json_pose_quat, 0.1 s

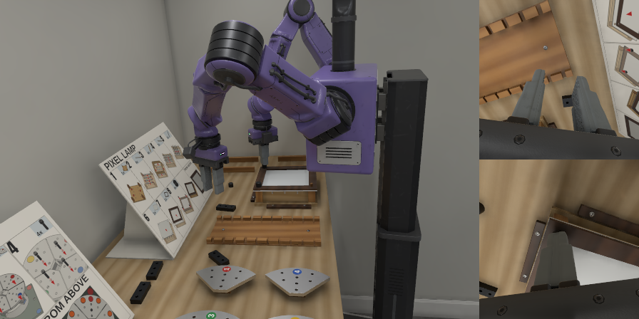R 329 -115 90, 1 0 -100, -77 -64 -1, 0. L 379 220 130, 0 0 -100, 94 -34 0, 34. Base. Camera -39 1061 531, 35 -88 -33, -94 -34 -8
{"right": {"position": [0.329, -0.115, 0.090], "rotation": [0.004, -0.905, 0.424, -0.004], "gripper": 0.000}, "left": {"position": [0.379, 0.220, 0.130], "rotation": [0.002, 0.819, 0.573, 0.002], "gripper": 0.034}, "base": [0.000, 0.000, 0.000]}

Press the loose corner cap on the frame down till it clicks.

{"right": {"position": [0.330, -0.115, 0.077], "rotation": [0.003, -0.905, 0.425, -0.001]}, "left": {"position": [0.381, 0.220, 0.129], "rotation": [0.001, 0.819, 0.573, 0.001]}}
